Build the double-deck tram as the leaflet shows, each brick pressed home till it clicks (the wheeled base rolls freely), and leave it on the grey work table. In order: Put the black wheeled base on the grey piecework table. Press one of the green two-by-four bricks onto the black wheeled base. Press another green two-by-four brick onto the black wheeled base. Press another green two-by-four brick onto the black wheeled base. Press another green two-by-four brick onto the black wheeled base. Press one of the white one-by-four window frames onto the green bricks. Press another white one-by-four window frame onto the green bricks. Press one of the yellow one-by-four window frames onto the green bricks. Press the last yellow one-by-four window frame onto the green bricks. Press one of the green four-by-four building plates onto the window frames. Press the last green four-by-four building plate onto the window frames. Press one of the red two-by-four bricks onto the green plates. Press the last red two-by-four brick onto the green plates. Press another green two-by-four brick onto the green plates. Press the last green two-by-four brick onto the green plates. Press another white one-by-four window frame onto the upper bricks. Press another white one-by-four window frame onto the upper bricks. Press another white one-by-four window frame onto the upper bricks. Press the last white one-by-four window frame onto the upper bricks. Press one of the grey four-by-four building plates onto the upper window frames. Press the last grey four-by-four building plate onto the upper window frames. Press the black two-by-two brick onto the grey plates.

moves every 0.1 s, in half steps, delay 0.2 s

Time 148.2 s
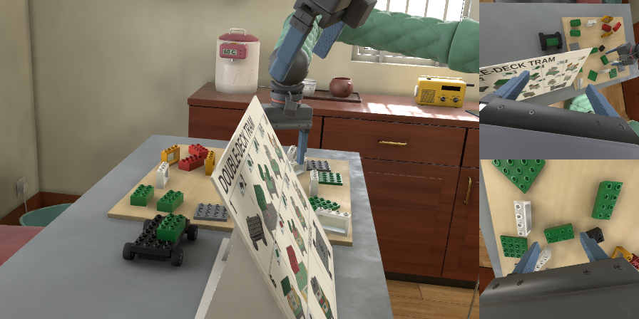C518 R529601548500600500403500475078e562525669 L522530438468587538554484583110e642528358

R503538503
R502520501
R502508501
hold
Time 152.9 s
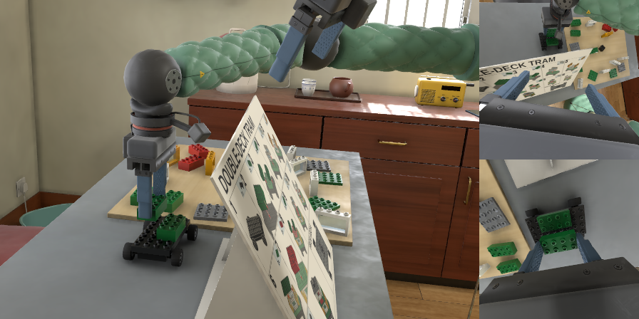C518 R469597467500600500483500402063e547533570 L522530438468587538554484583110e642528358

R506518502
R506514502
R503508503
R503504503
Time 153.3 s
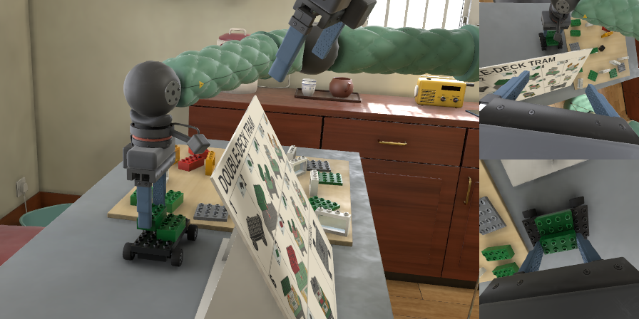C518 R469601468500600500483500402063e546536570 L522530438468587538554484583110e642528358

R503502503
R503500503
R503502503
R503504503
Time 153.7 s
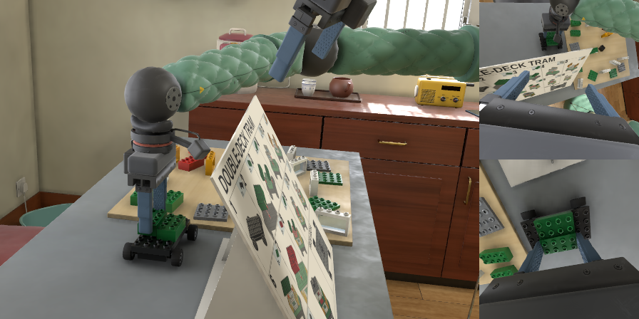C518 R470603468500600500483500402063e546537570 L522530438468587538554484583110e642528358

R503512503
R503520503
R503526503
R503530503
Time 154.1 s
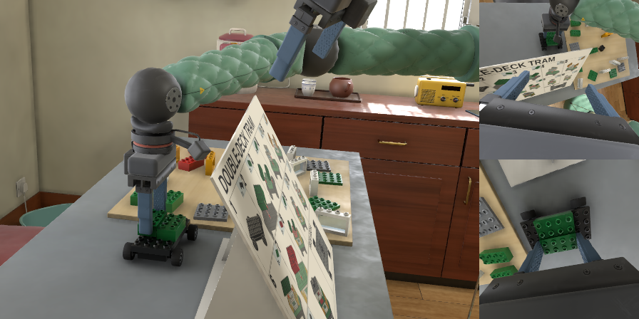C518 R470603468500600500483500402063e546537570 L522530438468587538554484583110e641528358

R503526503
R503520503
R503510503
R502498504
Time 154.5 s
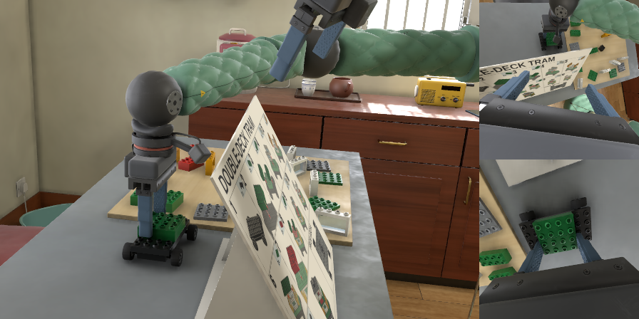C518 R470605467500600500483500402063e547538569 L522530438468587538554484583110e641528358

R503496505
hold
hold
hold
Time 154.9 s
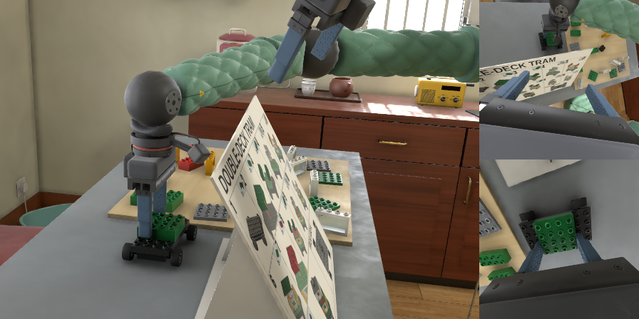C518 R470605467500600500483500401063e546538569 L522530438468587538554484583110e641528358

hold
R503496503500500500511
hold
hold
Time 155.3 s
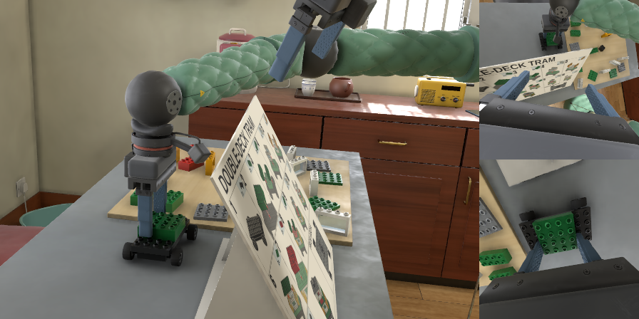C518 R470605468500600500483500402063e546538570 L522530438468587538554484583110e641528358

hold
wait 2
R502476507500500500504
R503454518
R503444547500502500500
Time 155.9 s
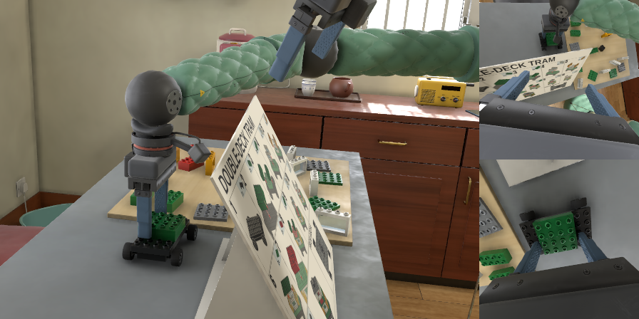C518 R470604468500600500483500402074e546538570 L522530438468587538554484583110e642528358

R506456578500504500500e489482558
R505472608500506500500e487484588
R506484629500508500500
R506496634500508500500
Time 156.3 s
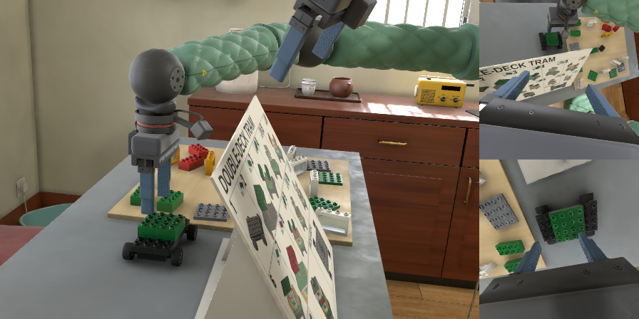C518 R470596476500600500481500402074e545532580 L522530438468587538554484583110e641528358

R507502627500506500500
R506514593
R504522558501502498500
R502520525
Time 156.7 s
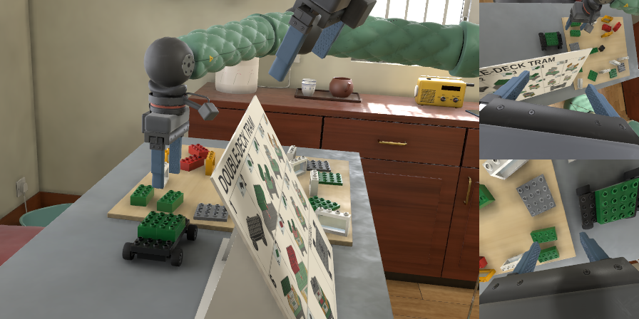C518 R472594501499600500477500403078e543529607 L522530438468587538554484583110e642528358

R502510510
R503504503
hold
hold
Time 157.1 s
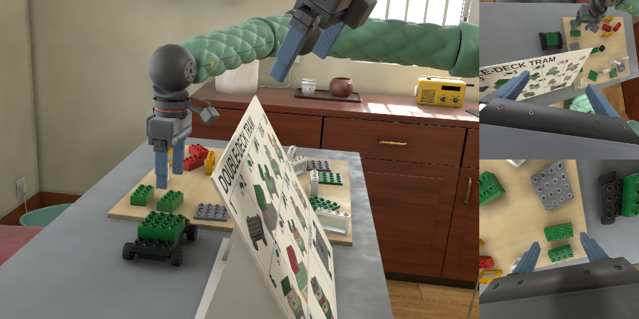C518 R472599509500600501476500403078e544531614 L522530437468587538554484583110e642528358

R502496504
R500500503
R500510503500502500500
R500524503498504499500
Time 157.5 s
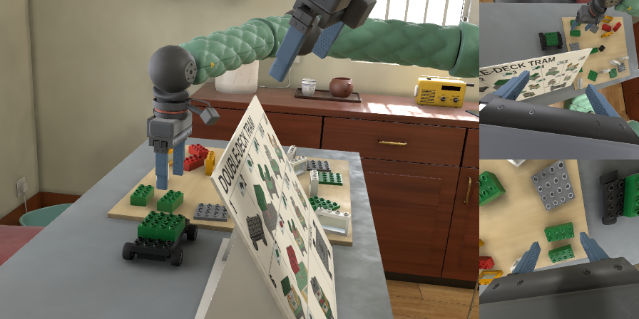C518 R472599509500600501476500403078e544531614 L522530438468587538554484583110e642528358

R500540503
R500546503
R503536503
R503520503
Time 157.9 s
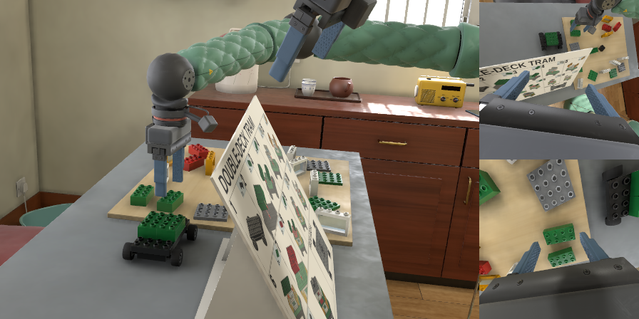C518 R472604509500600500474500403078e544534614 L522530438468587538554484583110e642528358

hold
hold
R502496501500500500473
R502498501
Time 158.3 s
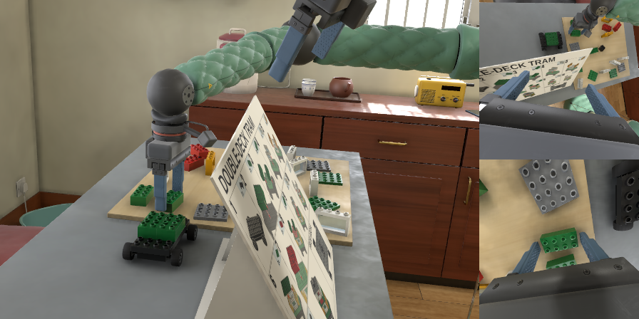C518 R472610509500600500474500403078e543537614 L522530438468587538554484583110e642528358

hold
hold
hold
hold
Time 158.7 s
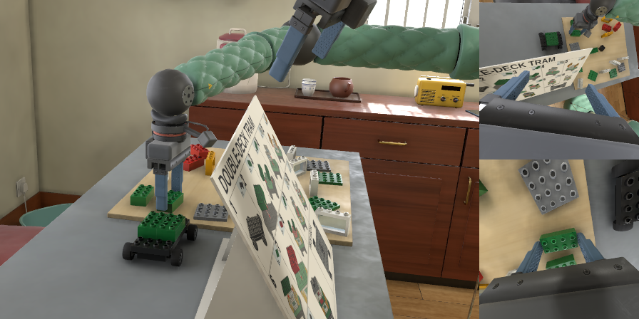C518 R472610509500600500474500403063e543537613 L522530438468587538554484583110e642528358

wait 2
R502482501
R503468500
R502452494499510502500
R503446484499520502500
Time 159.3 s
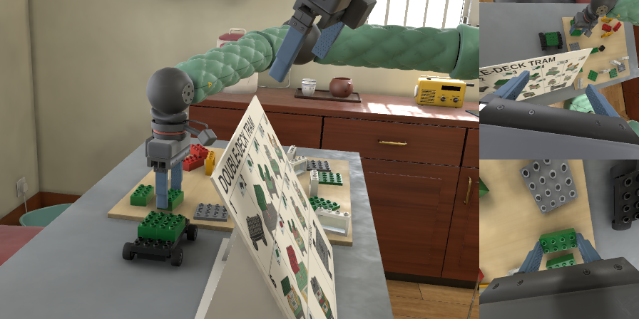C518 R472608509500600500474500403063e543536613 L522530438468587538554484583110e642528358

R503440471500530500500
R502444460500536500500
R503456449500546500500
R503468443500554500500
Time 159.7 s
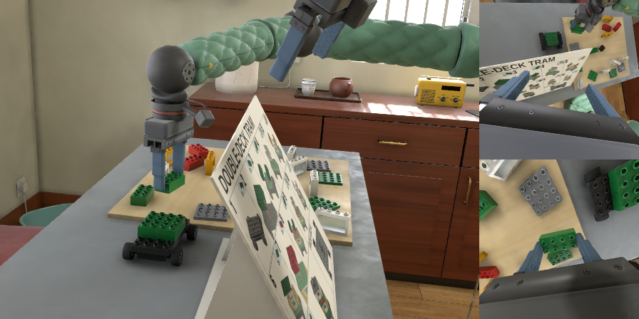C518 R472597504500600500459500409063e543531611 L522530438468587538554484583110e642528358

R504478436500558500500
R503484433499560502500
R505492431500560503500e506502404
R503496433500558500500
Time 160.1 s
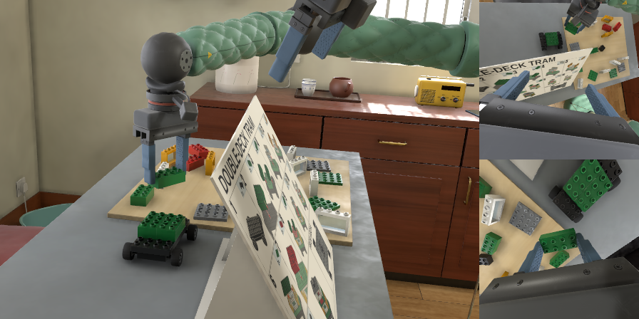C518 R472592491500600500427500432063e543528599 L522530438468587538554484583110e642528358

R503496430500558500500
R503498430499560502500
R503498430499560502500
R503498433499556502500
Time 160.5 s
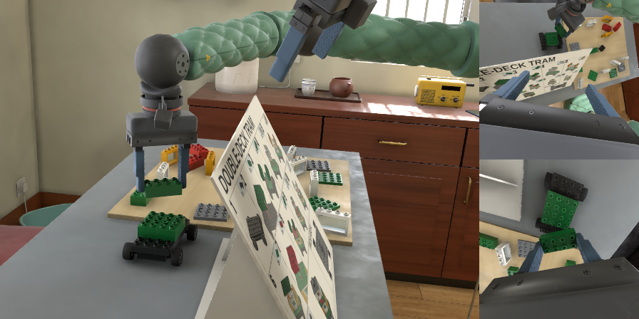C518 R472591476500600500405500468063e544527583 L522530438468587538554484583110e642528358

R504504436500548500500
R504508441500538500500
R504512454499528502500
R504510470500518503500
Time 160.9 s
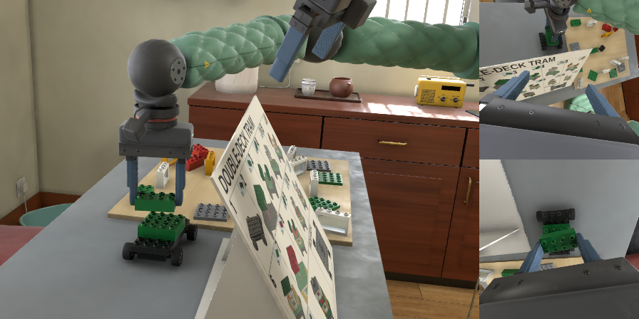C518 R472592462501600500400501506063e548528567 L522530438468587538554484583110e641528358

R503512487499510502500
R504510495500504500500
R502506501
hold
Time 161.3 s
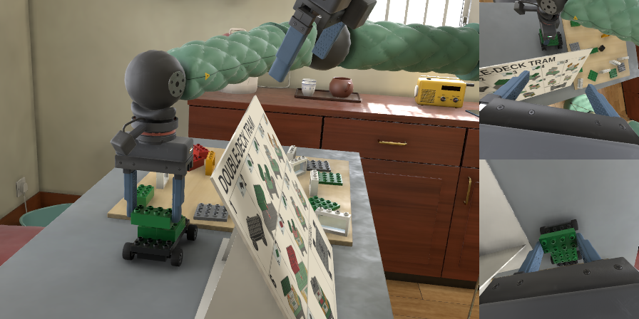C518 R472596456500600500402500518063e550531557 L522530438468587538554484583110e641528358

hold
hold
hold
hold
hold
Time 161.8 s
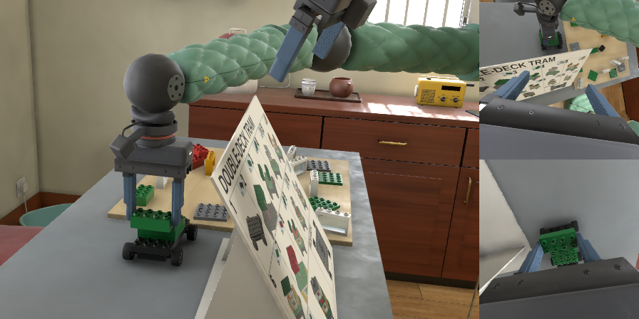C518 R472596455500600500402500518063e551532556 L522530438468587538554484583110e641528358

R503504503
R503512503
R502518504
R502516504
R503514505
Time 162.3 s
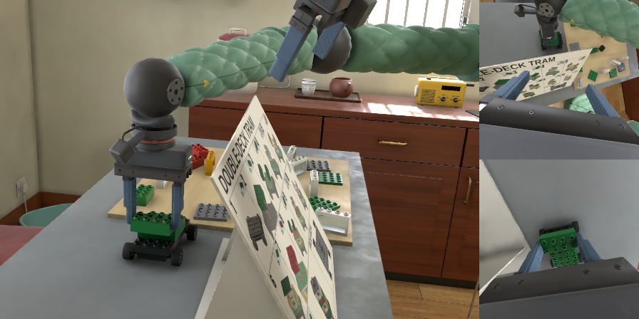C518 R472598455500600500402500518063e551533556 L522530438468587538554484583110e641528358

R503510505
R503506505
R503504505
R503504505
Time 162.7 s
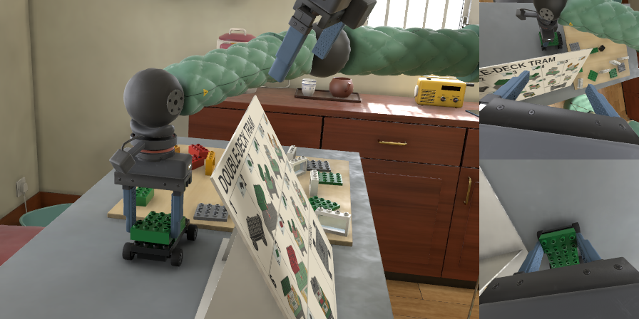C518 R471602456500600500402500518063e550535556 L522530438468587538554484583110e641528358

R502502504
R503502503
R503504503
R505510504
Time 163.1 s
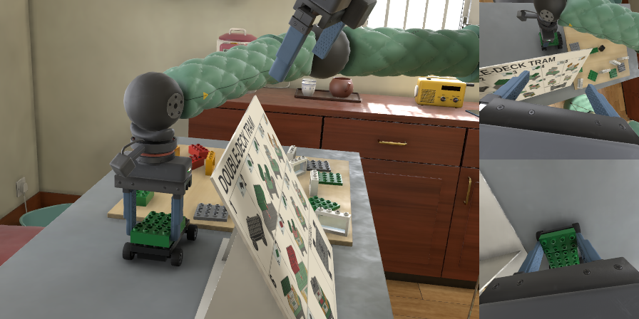C518 R471603456500600500402500518063e550535557 L522530438468587538554484583110e641528358

R505520504
R503526503
R503530503
R503522503
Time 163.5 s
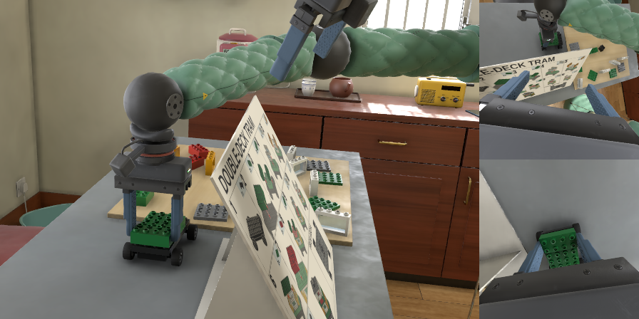C518 R472604456500600500402500518063e550536556 L522529438468587538554484583110e641528358

R505520504
R505508504
R505498504
R505494504
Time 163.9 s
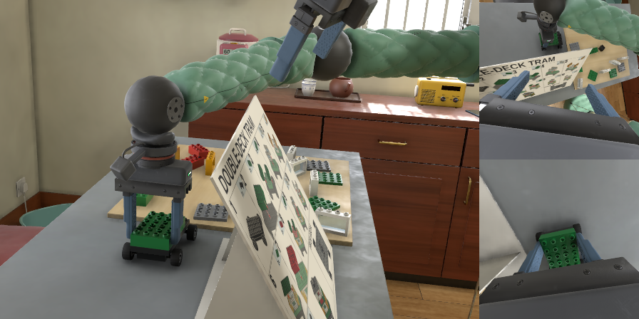C518 R472605456500600500402500518063e551537556 L522530438468587538554484583110e641528358

hold
hold
hold
hold
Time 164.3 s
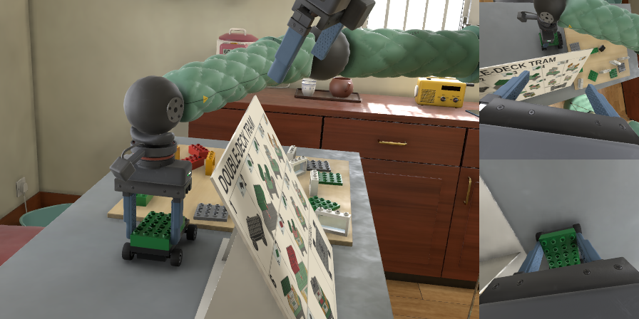C518 R472605456500600500402500518063e550536557 L522530438468587538554484583110e641528358

hold
R503496503500500500511
hold
R502496504
hold
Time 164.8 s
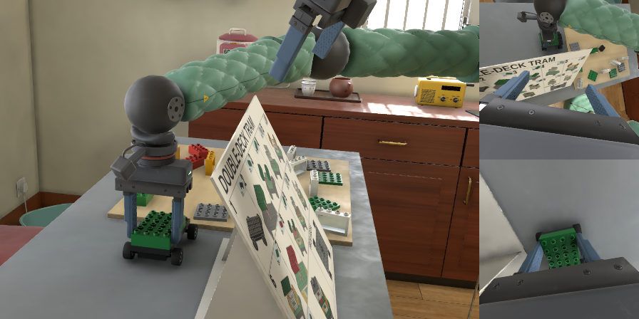C518 R472604456500600500402500517063e550536557 L522530438468587538554484583110e641528358

hold
hold
R504472511
R507450524500506500500
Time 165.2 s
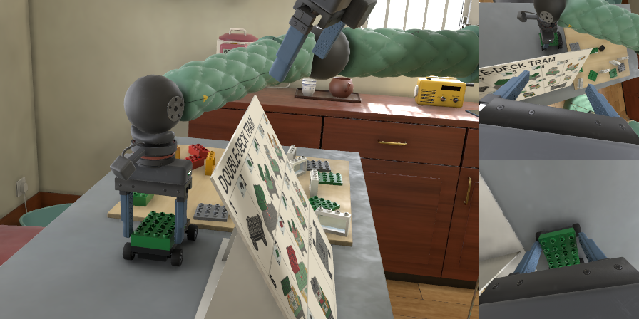C518 R472604456500600500402500517074e550536557 L522530438468587538554484583110e641528358

R513442560499524502500
R521458595499544502500
R523474617498558499500
R526488620500562497500
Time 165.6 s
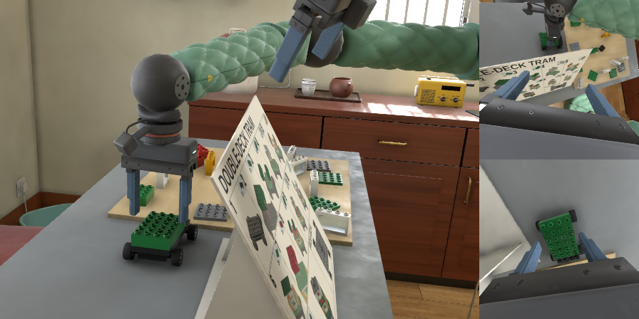C518 R473596464499600500404499528074e548531565 L522530438468587538554484583110e641528358

R530496618501564498500e490490610
R537498613500564500500e495484607
R547496613500568500500
R554498611500566497500
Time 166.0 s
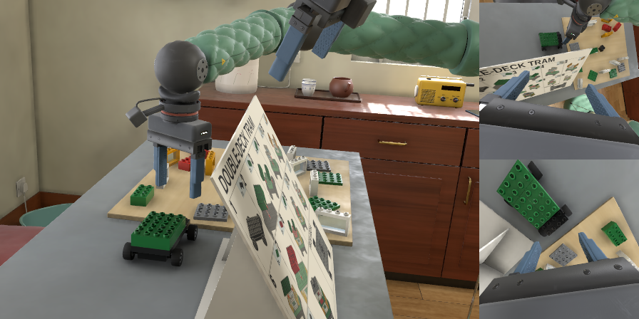C518 R479594487499600500425499567074e544525594 L522530438468587538554484583110e642528358

R560498609500566497500
R563498603498564499500
R569500598500564500500
R572502595501562498500
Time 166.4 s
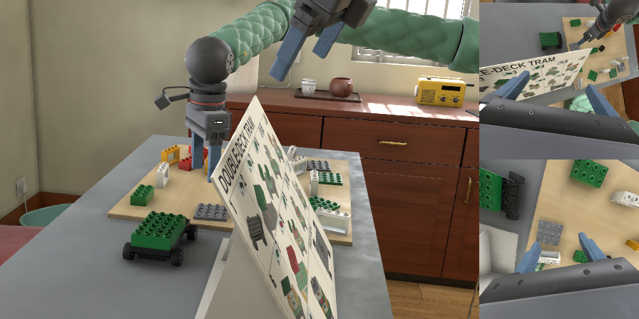C518 R491594510499600500464500593074e546520620 L522530438468587538554484583110e642528358

R568508584500548497500
R555518568500530497500
R533522542
R512518517501504498500
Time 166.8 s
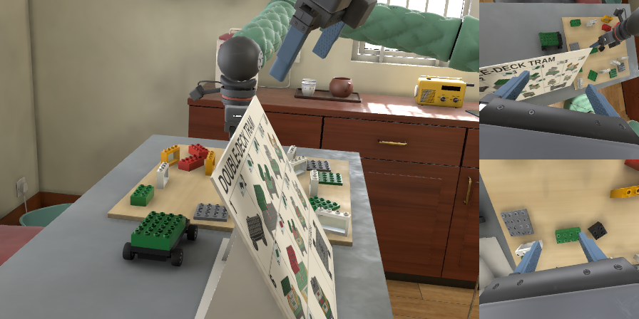C518 R504595527499600499501501600074e551517642 L522530438468587538554484583110e642528358

R503510503
R502502501500500500500
hold
hold
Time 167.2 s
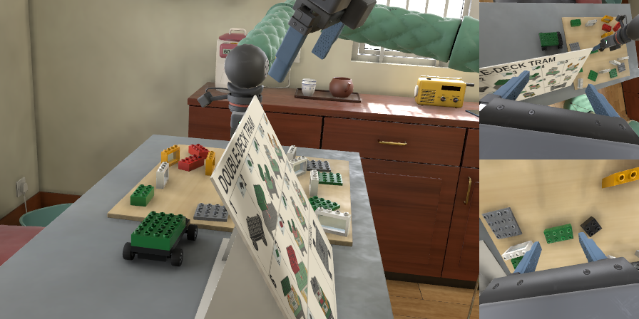C518 R507599531500600500505500600074e552519647 L522530438468587538554484583110e642528358

R502510501e493508484
R500526500500502500500
R500542500
R500548503
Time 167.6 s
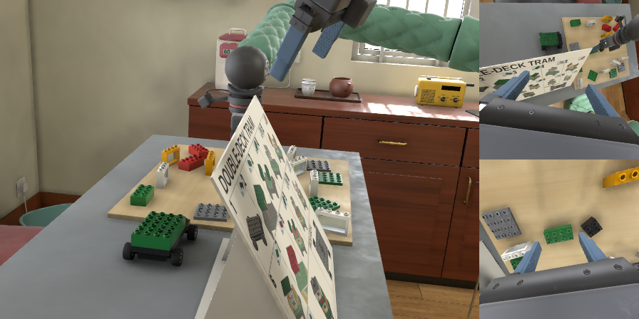C518 R507600531500600500505500600074e553519647 L522530438468587538554484583110e642528358

R500536503
R502520501
hold
R503498503
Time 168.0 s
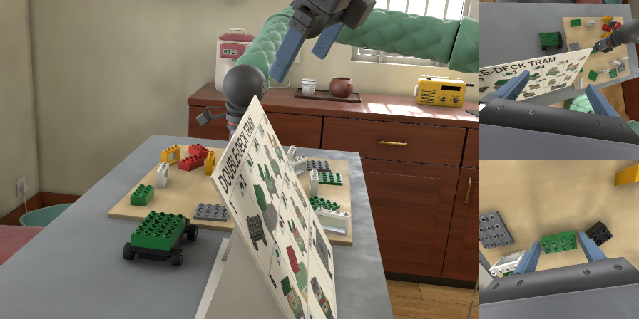C518 R506609531500600500506500600074e551523646 L522530438468587538554484583110e642528358

R502498501500500500477
hold
hold
hold
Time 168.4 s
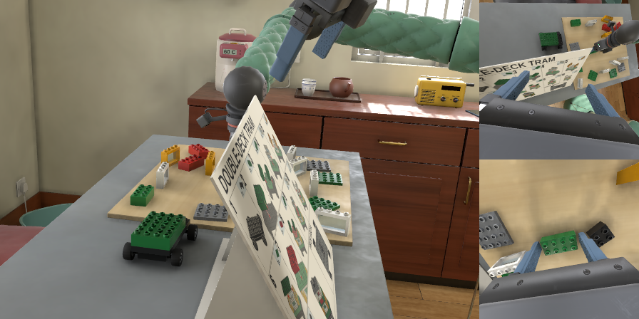C518 R507610531500600500506500600074e551524646 L522530438468587538554484583110e642528358

hold
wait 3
R502484501
R502468501499498502500
R497450495499490502500
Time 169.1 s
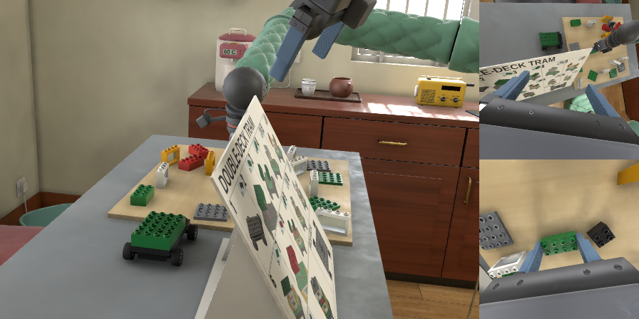C518 R506610530500600500506500600063e551524645 L522530438468587538554484583110e642528358

R493444484500482500500
R486440470501472498500
R478444461500464500500
R473454452500454500500e484492438
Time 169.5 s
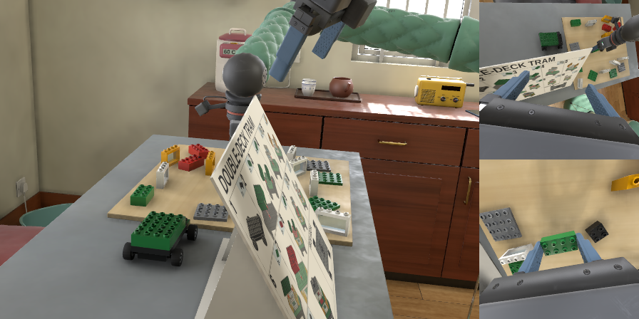C518 R506602529500600500499500600063e551520645 L522530438468587538554484583110e642528358

R467468442500448500500e481500425
R462478435500442500500e479512415
R462488435499442502500e480520417
R464494434499442502500
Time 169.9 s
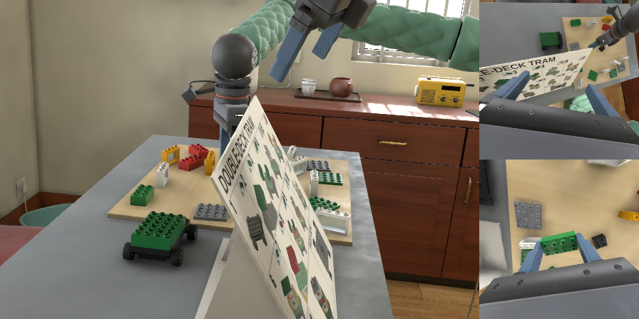C518 R499592518500600500468500595063e549517634 L522530438468587538554484583110e642528358

R462496433499442502500
R461496431499440502500
R461496431499440502500
R462498430499442502500
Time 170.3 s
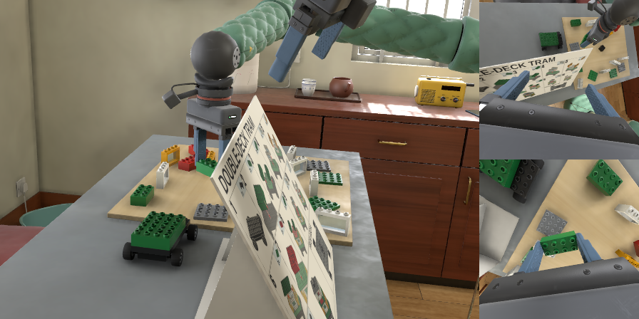C518 R491591504500600500432500573063e545520619 L522530438468587538554484583110e642528358

R462498430499444502500
R465504438500452503500
R469510446502462501500
R476512460500476500500
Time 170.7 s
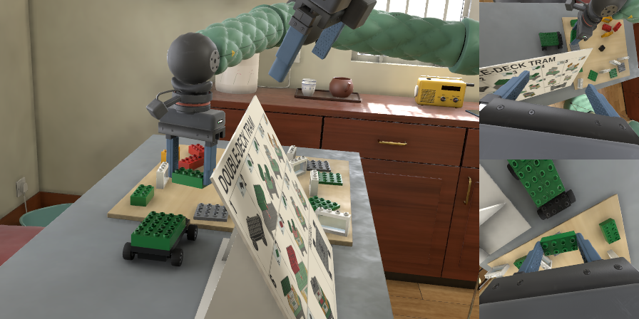C518 R482591489500600500408500539063e544523601 L522530438468587538554484583110e642528358

R484512469499482502500
R491512482499490502500
R497510495
hold
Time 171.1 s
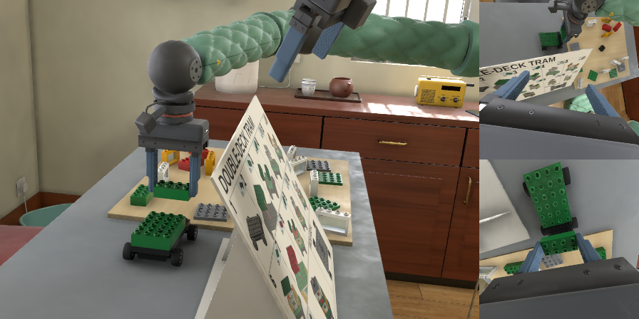C518 R476594480500600500402500519063e544527588 L522530438468587538554484583110e642528358

R503500503
hold
hold
hold
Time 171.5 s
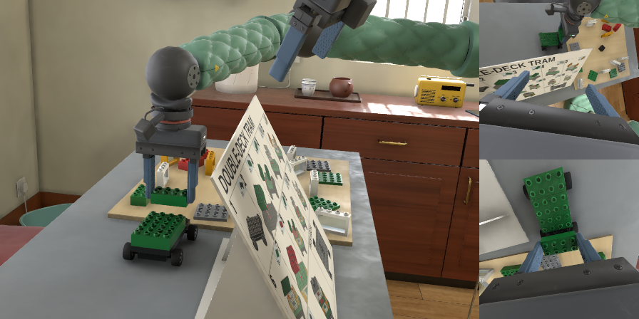C518 R476596479500600500402500518063e544528586 L522530438468587538554484583110e642528358

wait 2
R502504504
R502512504
R502520501
R502520501
R503516500
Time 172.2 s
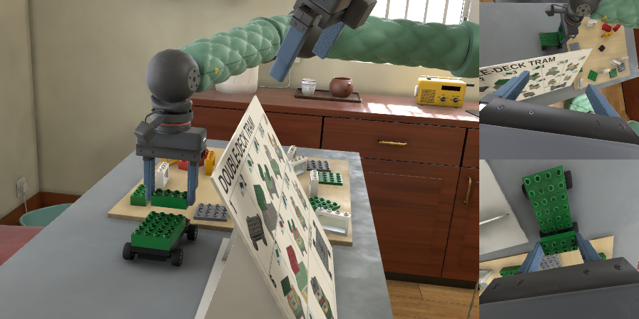C518 R476598479500600500402500518063e544529586 L522530438468587538554484583110e642528358

R502512501
R503508500
R502506501
R502504501
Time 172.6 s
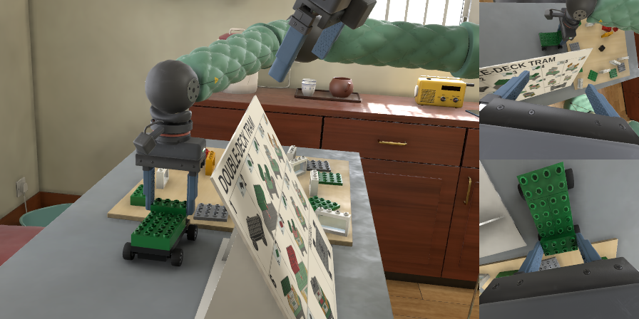C518 R476602478500600500402500518063e544531586 L522530438468587538554484583110e642528358

hold
R503502503
R503502503
R503510503
